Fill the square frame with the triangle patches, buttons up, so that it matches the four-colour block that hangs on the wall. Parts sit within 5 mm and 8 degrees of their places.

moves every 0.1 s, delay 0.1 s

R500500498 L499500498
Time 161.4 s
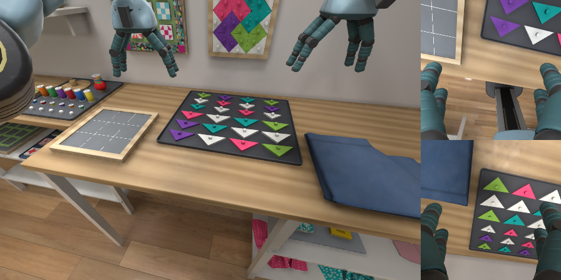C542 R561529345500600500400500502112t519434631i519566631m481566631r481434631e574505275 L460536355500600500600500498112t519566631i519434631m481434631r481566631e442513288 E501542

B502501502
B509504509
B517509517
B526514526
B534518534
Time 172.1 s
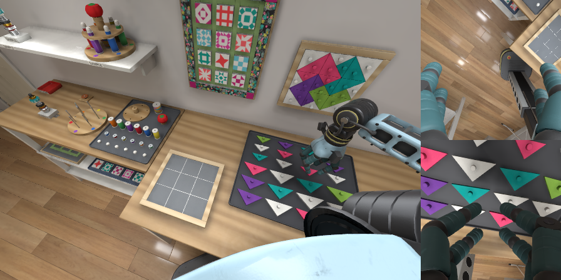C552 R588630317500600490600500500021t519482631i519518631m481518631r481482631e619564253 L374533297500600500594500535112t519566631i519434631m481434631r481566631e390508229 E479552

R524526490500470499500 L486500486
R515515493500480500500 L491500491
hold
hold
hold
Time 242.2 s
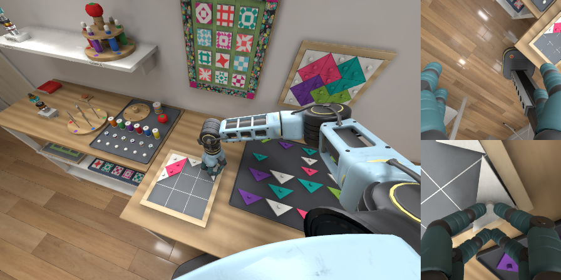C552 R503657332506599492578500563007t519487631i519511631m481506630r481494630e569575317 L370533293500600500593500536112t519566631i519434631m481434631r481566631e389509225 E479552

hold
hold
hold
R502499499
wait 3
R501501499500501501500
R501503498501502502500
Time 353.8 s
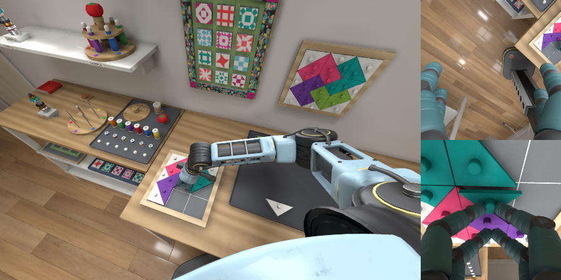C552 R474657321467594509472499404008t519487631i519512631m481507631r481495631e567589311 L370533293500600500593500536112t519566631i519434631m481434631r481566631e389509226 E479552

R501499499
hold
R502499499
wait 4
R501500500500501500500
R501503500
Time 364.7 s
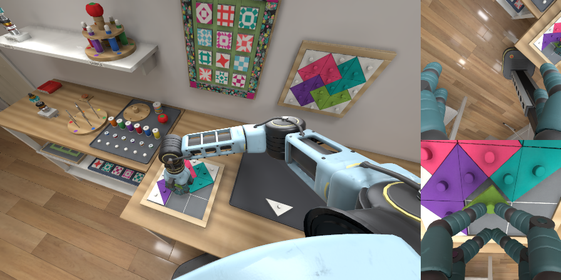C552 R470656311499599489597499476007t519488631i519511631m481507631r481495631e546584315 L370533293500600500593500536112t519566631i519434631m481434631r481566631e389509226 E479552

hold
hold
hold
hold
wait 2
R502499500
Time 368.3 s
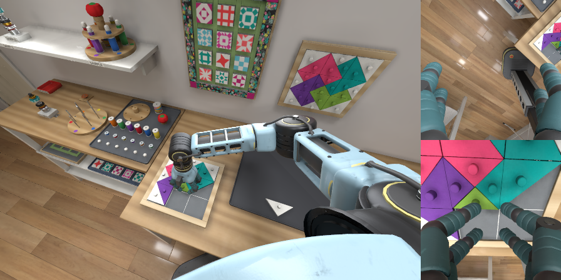C552 R481653314497599490595500469022t519481631i519519631m481519631r481481631e560582316 L370533293500600500593500536112t519566631i519434631m481434631r481566631e389509226 E479552

R570499510499515500500
R572500510500515499500
R572500510500515499500
R572500510500514499500
R572500511500514500500e555474475
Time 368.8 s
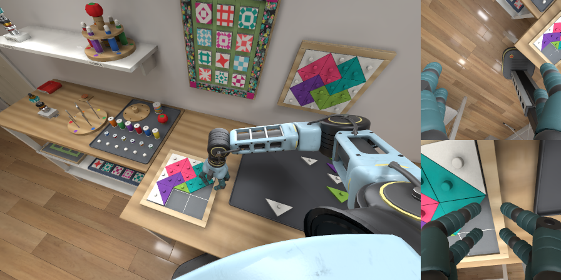C552 R508653318494599491586500450022t519481631i519519631m481519631r481481631e586576309 L370533293500600500593500536112t519566631i519434631m481434631r481566631e389509226 E479552

R573500511500514500500
R573500511500515499500
R573500510500515499500
R572499511500515499500
R572499511500515500500
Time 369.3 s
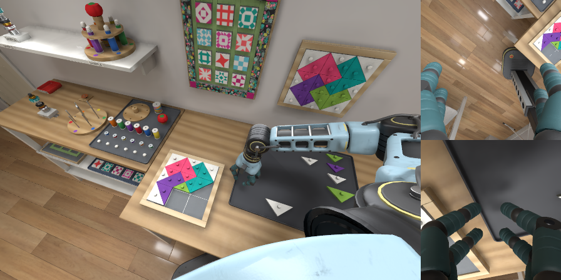C552 R540653323492599492573500432022t519481631i519519631m481519631r481481631e605565296 L370533293500600500593500536112t519566631i519434631m481434631r481566631e389509226 E479552

R572499511500515500500
R573500511500514499500
R573499512500514499500
R573499512500514499500
R572499512500515500500
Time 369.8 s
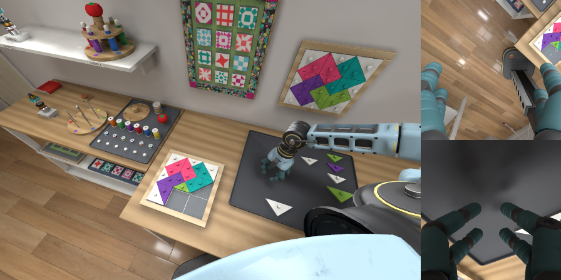C552 R566653328491599493559500420022t519481631i519519631m481519631r481481631e614554284 L370533293500600500593500536112t519566631i519434631m481434631r481566631e389509226 E479552

R572499511500515499500
R573499511500515499500
R573499511501515499500
R573499511501515499500
R573499512501515499500
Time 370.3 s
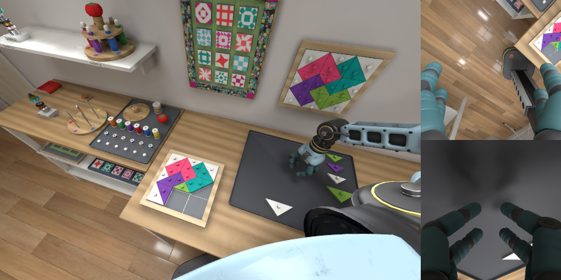C552 R595653333490599495541500409022t519481631i519519631m481519631r481481631e617549278 L370532293500600500593500536112t519566631i519434631m481434631r481566631e389509226 E479552

R573499512500515499500
R572500511500514499500
R568500510500514499500
R561502510501514499500
R548506508501513499500
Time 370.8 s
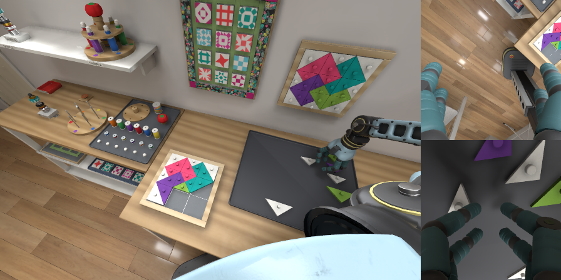C552 R623653337489599497522499402022t519481631i519519631m481519631r481481631e616552281 L370532293500600500593500536112t519566631i519434631m481434631r481566631e388509226 E479552

R535510506501511499500
R520512503
R509511500
R503507499
hold
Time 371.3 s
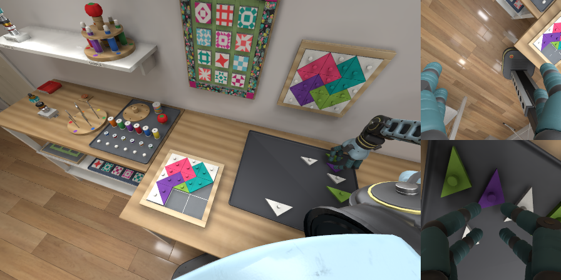C552 R635657340489599499511500401022t519481631i519519631m481519631r481481631e613557285 L370532293500600500593500536112t519566631i519434631m481434631r481566631e388509226 E479552

hold
hold
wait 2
R498499499
hold
R498499499
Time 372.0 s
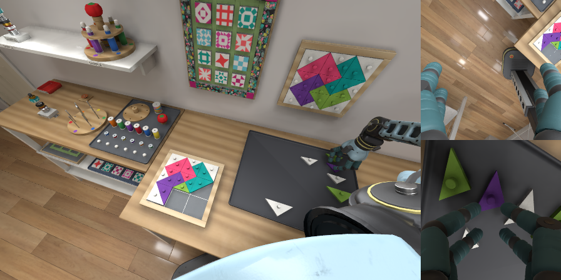C552 R635658340490599499511500401022t519481631i519519631m481519631r481481631e613557285 L370532293500600500593500536112t519566631i519434631m481434631r481566631e388509226 E479552

hold
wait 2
R500506498
R500513498
R500515498
R499513498t500505500i500494500m500495500r500505500
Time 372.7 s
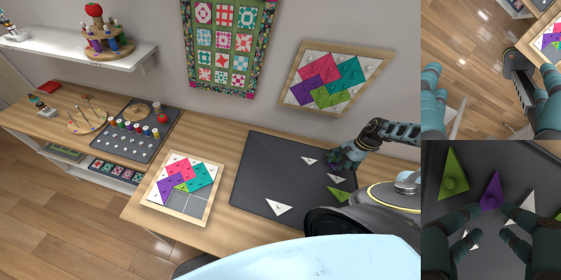C552 R634660340490599499511500401022t519481631i519519631m481519631r481481631e613559286 L370532293500600500593500536112t519566631i519434631m481434631r481566631e388509226 E479552

R499508498
R499505499t500505500i500494500m500495500r500505500
R500502499500501500500t500506500i500494500m500495500r500505500
R500500499t500505500i500494500m500495500r500505500
Rt500501500i500499500m500495500r500505500
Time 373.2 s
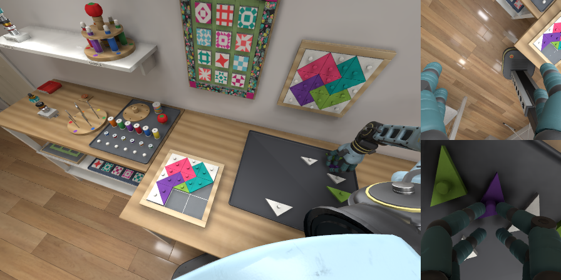C552 R635663339490599499510500401009t519487632i519513632m481512631r481488631e612561287 L370532293500600500593500536112t519566631i519434631m481434631r481566631e389509226 E479552

Rt500500499i500499499m500495500r500505500
Rm500495500r500505500
Rm500495500r500505500
Rt500505499i500493498m500496498r500504498
Rt500508497i500488495m500492495r500508495
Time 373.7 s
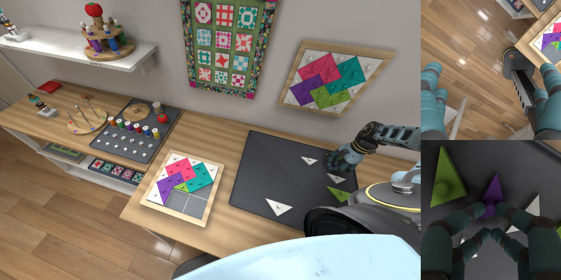C552 R634663339490599499510500400008t519488631i519512631m481506631r481494631e612561287 L370532293500600500593500536112t519566631i519434631m481434631r481566631e388509226 E479552

Rt500511496i500484493m500489493r500512493
Rt500510496i500485494r500511494
R500495499m500490495
R500489499
R495481498500498500500
R488473495500494500500
R475470492500490500500
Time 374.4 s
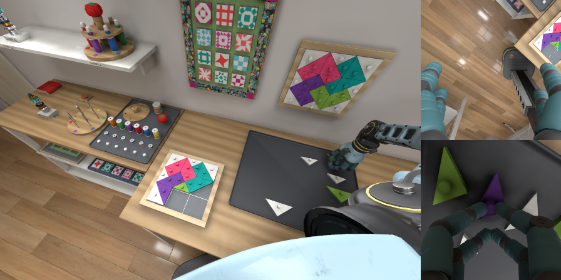C552 R634660339490599499511500401007t519488631i519512631m481506630r481495630e613557285 L370532293500600500593500536112t519566631i519434631m481434631r481566631e388509226 E479552

R461472489500486500500
R448478487500484500500
R438486485500483501500
R432493483500482501500
R428497482500482501500
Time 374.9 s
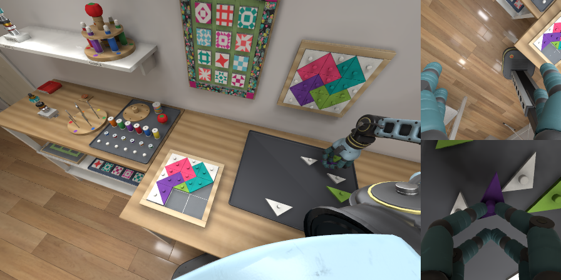C552 R617651335491600497530500405007t519488631i519512631m481506630r481495630e617547277 L370532293500600500593500536112t519566631i519434631m481434631r481566631e388509226 E479552

R427499482500481501500
R427499482500481501500
R427500482500481501500
R428500482499482501500
R428499482499482501500
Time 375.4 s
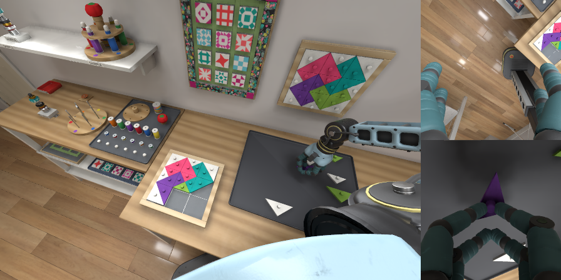C552 R588651329492600495554500416007t519488631i519512631m481506630r481495630e617547278 L370533293500600500593500536112t519566631i519434631m481434631r481566631e389509226 E479552

R429499482500482501500
R429499483500482501500
R429499483500482501500
R429499483500482500500
R429499483500482500500
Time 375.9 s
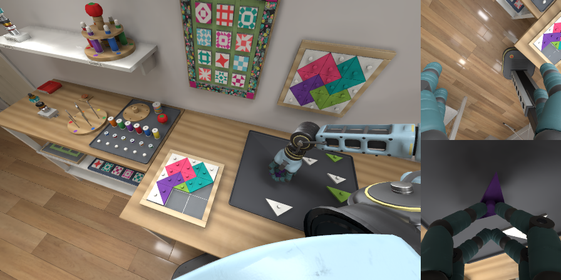C552 R559651322493599492573499432007t519488631i519512631m481506630r481495630e613557287 L370533293500600500593500536112t519566631i519434631m481434631r481566631e389509226 E479552

R430499484500482501500e473534533
R430499484500482501500
R430499484500482501500
R430499483500482501500
R430499483500482501500
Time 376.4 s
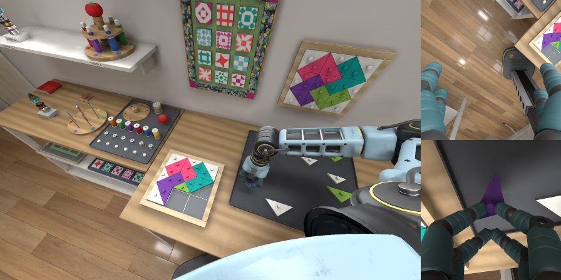C552 R528651315496599490589499454007t519488631i519512631m481506630r481495630e600571300 L370533293500600500593500535112t519566631i519434631m481434631r481566631e389509226 E479552

R430499483501482501500
R430500484501482500500
R431499484501481500500
R431499484500481500500
R431499484500482501500
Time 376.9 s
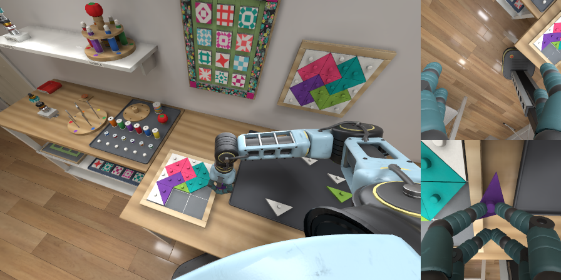C552 R503651310498599490597499476007t519488631i519512631m481506630r481495630e576583311 L370533293500600500593500536112t519566631i519434631m481434631r481566631e389509226 E479552

R431499484500482501500
R431499484500482501500
R433499485501482501500
R438499486501482501500
R449501488501483501500
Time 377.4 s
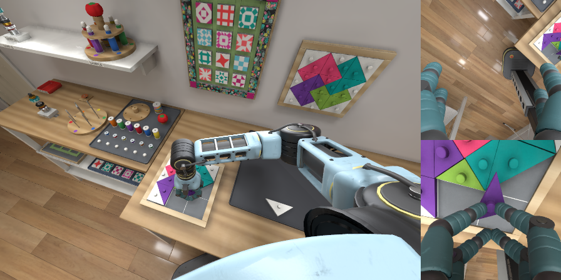C552 R475651304501599489600499501007t519488631i519512631m481506630r481495630e548588313 L370533293500600500593500536112t519566631i519434631m481434631r481566631e389509226 E479552

R461505491500485501500
R475511494500489501500
R488517497
R496518499
hold
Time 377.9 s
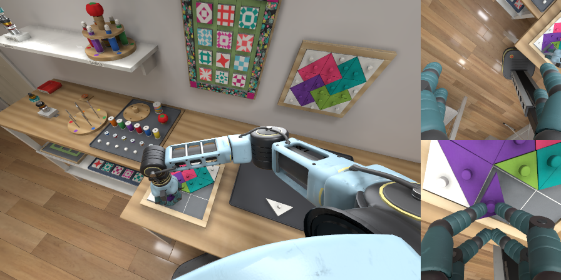C552 R462655301503599489598499518007t519488631i519512631m481506630r481495630e537588310 L370533293500600500593500536112t519566631i519434631m481434631r481566631e389509226 E479552

hold
hold
hold
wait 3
R503500500
hold
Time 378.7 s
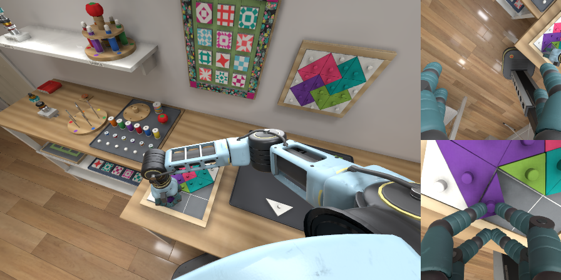C552 R462657301502599489598500518007t519488631i519512631m481506630r481495630e536589310 L370533293500600500593500536112t519566631i519434631m481434631r481566631e389509226 E479552

R503500500
hold
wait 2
R501500499500500499500
R500502499500501498500
R500504500
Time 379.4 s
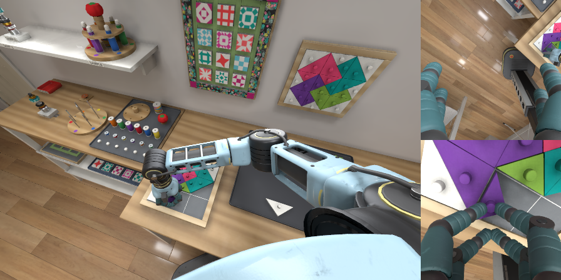C552 R462657302503599489598499518007t519488631i519512631m481506630r481495630e536589310 L370533293500600500593500536112t519566631i519434631m481434631r481566631e389509226 E479552

R500506500
R500506500
R500505500t500506497i500488495m500492496r500508496
Rt500502499i500496499m500497499r500503499
Rt500499500i500501500m500501500r500499500
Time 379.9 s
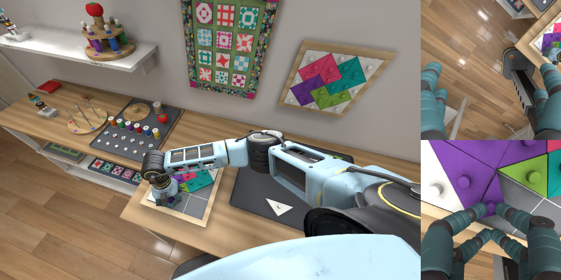C552 R462660302504599489598498517007t519488631i519512631m481506630r481494630e535590309 L370533293500600500593500536112t519566631i519434631m481434631r481566631e389509226 E479552

Rt500497500i500503500m500503500r500497500
R501498500t500495500i500505500m500505500r500495500
R501497500t500492500i500507499m500509500r500490500
Rt500496500i500505500m500509501r500490501
hold
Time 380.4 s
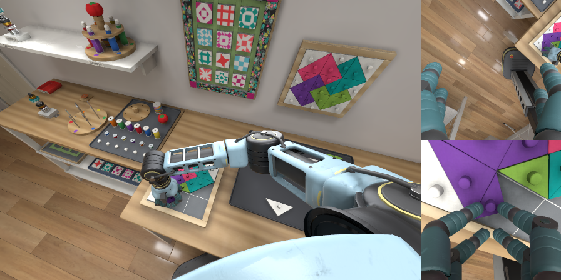C552 R462659302504599489598498517020t519481631i519518631m481513630r481487631e535589309 L370533293500600500593500536112t519566631i519434631m481434631r481566631e389509226 E479552

Rm500504501
Rr500498500
hold
R501496499m500501500
R501490499
R506485500500503500500i500500499
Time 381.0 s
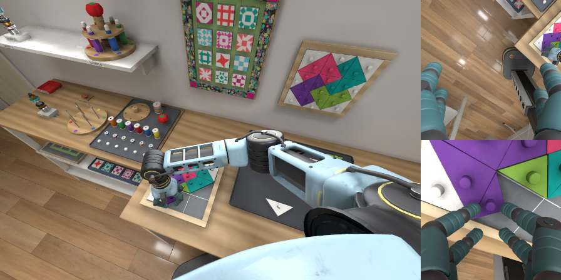C552 R462658302504599489598498517022t519481631i519519632m481518631r481482631e535589310 L370533293500600500593500536112t519566631i519434631m481434631r481566631e389509226 E479552

R514482501500509500500
R526484502500517500500
R541489505500525500500
R555495507500530500500
R567498508500533500500
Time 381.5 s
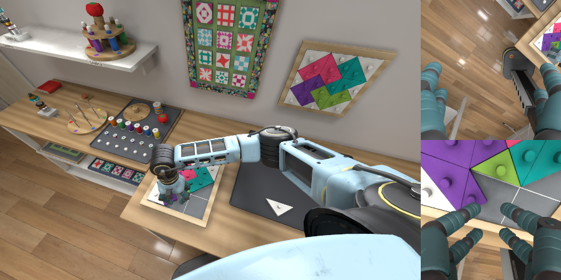C552 R473653303501599489600498494022t519481631i519519631m481519631r481481631e548589312 L370533293500600500593500536112t519566631i519434631m481434631r481566631e389509226 E479552

R573499510500534500500
R577500510499534500500
R578500511499534499500
R579500511500534499500
R579500512500534499500
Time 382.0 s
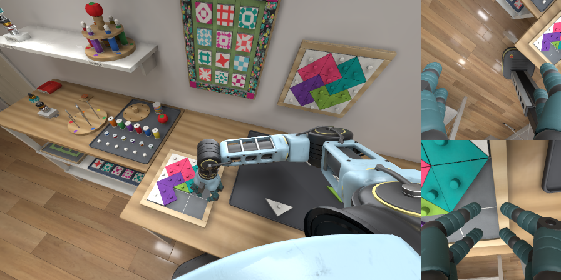C552 R502653308495599490586499449022t519481631i519519631m481519631r481481631e580585308 L370533293500600500593500536112t519566631i519434631m481434631r481566631e389509226 E479552

R580500512500534499500
R580500512500534500500
R580500512500533500500
R580500513500533500500
R579499514500533499500
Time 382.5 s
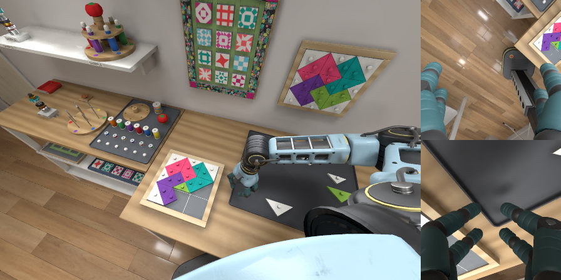C552 R533653313491599493553499415022t519481631i519519631m481519631r481481631e605569294 L370533293500600500593500536112t519566631i519434631m481434631r481566631e389509226 E479552

R580499514500534499500
R580499514500534499500
R581499514500534499500
R582499514500534499500
R582499514501534499500e510467473
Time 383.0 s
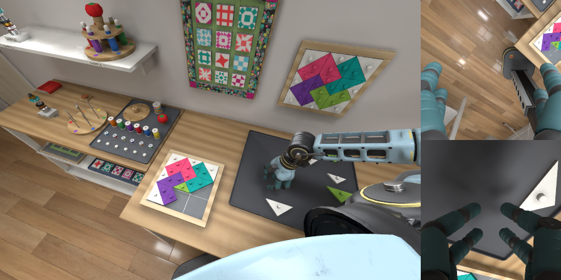C552 R565653319489599497508498400022t519481631i519519631m481519631r481481631e616550281 L370533293500600500593500536112t519566631i519434631m481434631r481566631e389509226 E479552

R583499514501534499500
R583499514501534499500
R584499513501533499500
R584499513501533499500
R584499513501534499500
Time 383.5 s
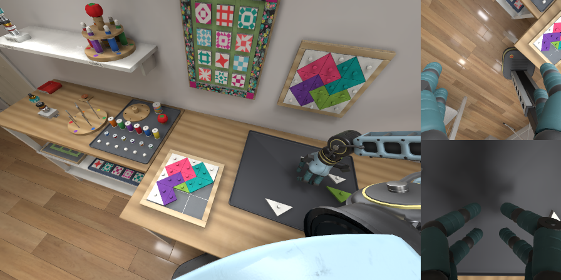C552 R598653325490599503462499407022t519481631i519519631m481519631r481481631e617542274 L370533293500600500593500536112t519566631i519434631m481434631r481566631e388509226 E479552

R581499513501534499500
R576500512501534499500
R565504510501531499500
R551509507500527499500
R533512505500520499500
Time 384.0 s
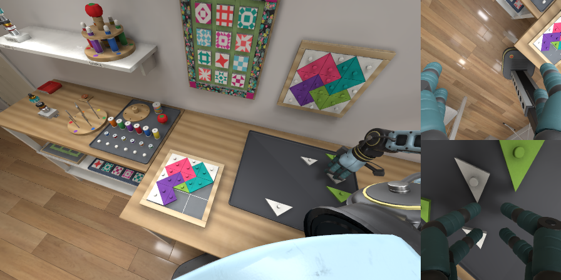C552 R629655330493599508424499435022t519481631i519519631m481519631r481481631e617544274 L370533294500600500593500536112t519566631i519434631m481434631r481566631e388509226 E479552

R517512502500512499500
R507509500
hold
hold
hold
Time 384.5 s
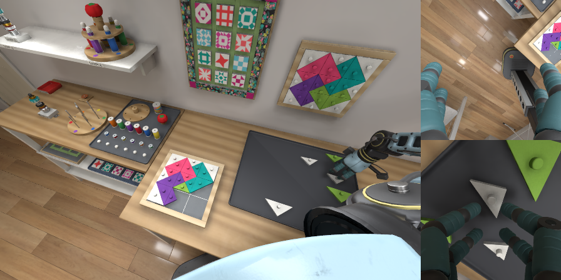C552 R632658330494599508419500441022t519481631i519519631m481519631r481481631e617547277 L370533293500600500593500536112t519566631i519434631m481434631r481566631e388509226 E479552

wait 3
R498499499
hold
R498499499
hold
hold
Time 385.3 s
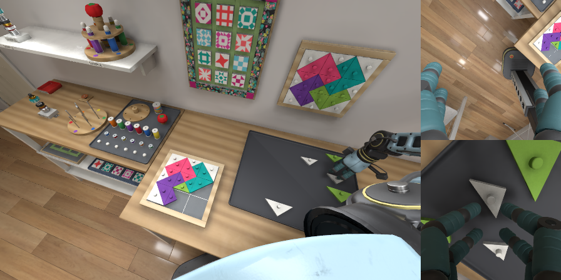C552 R631658330494599508419500441022t519481631i519519631m481519631r481481631e617547277 L370533294500600500593500536112t519566631i519434631m481434631r481566631e388509226 E479552

hold
R499506498
R499513498
R500515498
R500513499t500505500i500496500m500495500r500505500
R500509499
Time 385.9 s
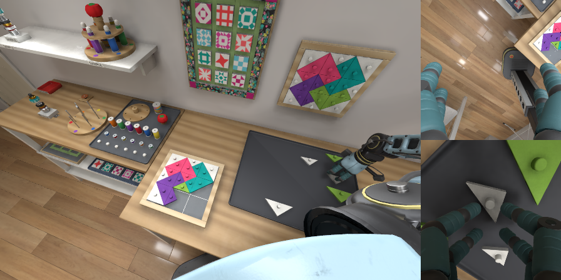C552 R631663330494599508419500441018t519483631i519518631m481517631r481483631e616550278 L370533294500600500593500536112t519566631i519434631m481434631r481566631e388509226 E479552

Rt500505500m500495500r500505500
Rt500505500i500496501m500495500r500505500
Rt500505500i500496501m500495500r500505500
Rt500505500i500496500m500495500r500505500
Rt500499500i500500499m500495500r500505500
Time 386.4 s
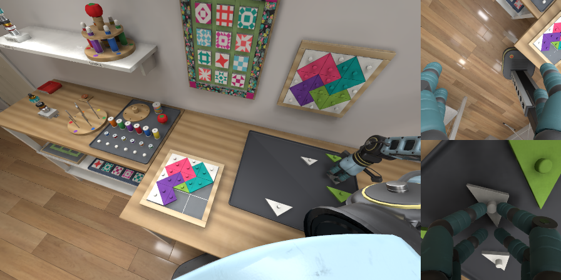C552 R631663330494599508419500441009t519489631i519514632m481510631r481490631e616551279 L370533293500600500593500536112t519566631i519434631m481434631r481566631e388509226 E479552

Rt500499500m500495500r500505500
Rt500502499i500497499m500499499r500501499
Rt500506498i500492498m500495498r500504498
Rt500509497i500487496m500491495r500509495
Rt500510496i500485494m500488494r500512494
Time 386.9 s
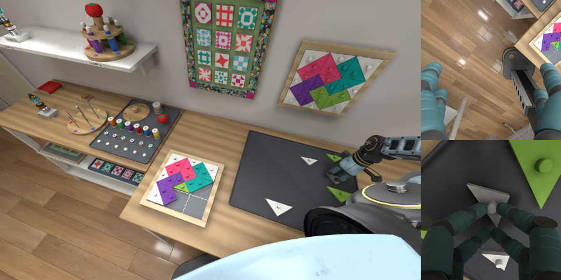C552 R631663330494599508419500441008t519489631i519513631m481506630r481493630e616551279 L370533293500600500593500536112t519566631i519434631m481434631r481566631e388509226 E479552

Rr500511495
R500496499
R500489499m500490495
R495481498500496500500
R485473496500489500500
R470471492500479500500
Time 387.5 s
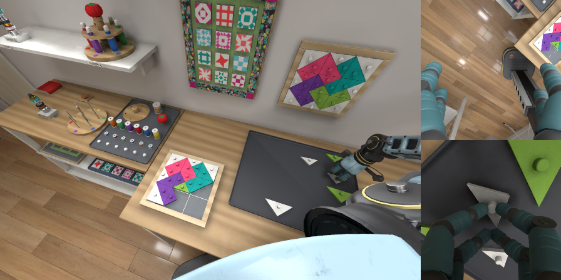C552 R631660330494599508420500440007t519490631i519513631m481506630r481494630e617547277 L370533293500600500593500536112t519566631i519434631m481434631r481566631e388509226 E479552

R454472488500470500500e503476481
R439479485500464501500e502481484
R428487483500461501500e501487489
R422493481500459501500
R419497480500458501500
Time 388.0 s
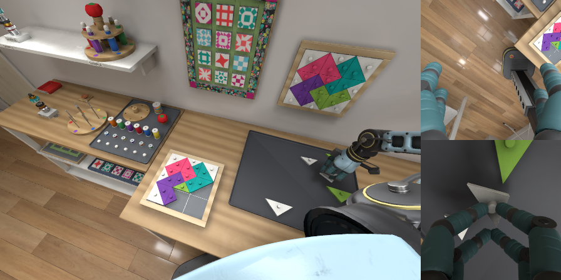C552 R607651325491600504458500409007t519490631i519513631m481506630r481494630e618539271 L370533294500600500593500536112t519566631i519434631m481434631r481566631e389509226 E479552

R418499479500458501500
R418500479500458501500
R419500479500459501500
R420499479500459501500
R421499479500459500500
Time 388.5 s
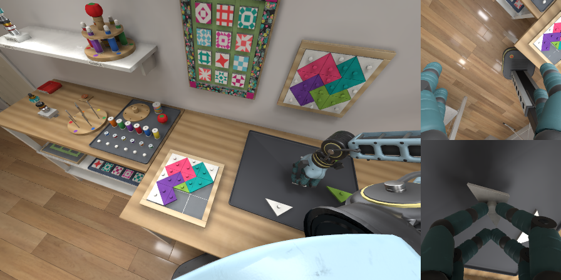C552 R578651318490600499509500400007t519490631i519513631m481506630r481494630e617543276 L370533294500600500593500536112t519566631i519434631m481434631r481566631e389509226 E479552

R422499479500459500500
R423499480500459500500
R424499480500459501500
R425499481500459501500
R425499481500459501500e464554538
